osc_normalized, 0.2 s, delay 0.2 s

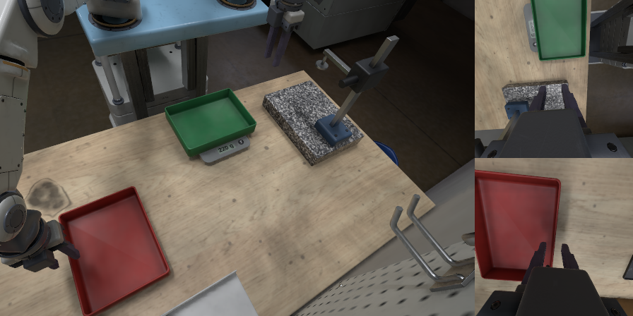R 766 -479 79, 0 0 -100, 0 -100 0, 28. L 559 138 262, 0 -1 -100, -100 -1 0, 28. Camera 1009 -307 684, -41 38 -83, 50 85 14

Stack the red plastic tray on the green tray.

[0.000, 0.000, 0.000, 0.000, 0.000, 0.000, 0.29, -0.009, 0.031, 0.001, 0.000, 0.000, 0.000, 0.29]
